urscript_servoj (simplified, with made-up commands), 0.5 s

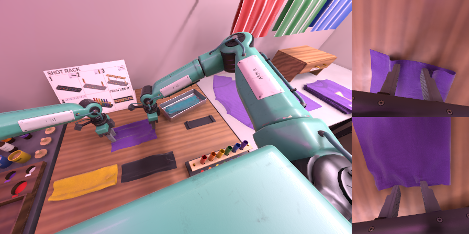R joints 100 19 -121 99 -82 58 -14, 552 -40 864, -1 7 -100, 100 -2 -1, 36. L joints 92 38 -115 97 -80 68 -36, 560 186 839, -16 -7 -98, 99 -2 -16, 36. Torso joints 631. Base. Camera 128 -26 1417, 60 -22 -77, -35 -94 0
right: servoj([1.7472, 0.3369, -2.1094, 1.7289, -1.4397, 1.0098, -0.2450])
right: rq_move(172)
left: servoj([1.6140, 0.6586, -2.0130, 1.6927, -1.4013, 1.1796, -0.6269])
left: rq_move(171)
set_torso([0.631])
set_base([0.000, 0.000, 0.0000])

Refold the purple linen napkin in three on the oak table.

right: servoj([1.7610, 0.3316, -2.1278, 1.8080, -1.4868, 0.9875, -0.1519])
left: servoj([1.6576, 0.6877, -2.0431, 1.7923, -1.4544, 1.1476, -0.5483])
set_base([0.000, 0.000, 0.0001])
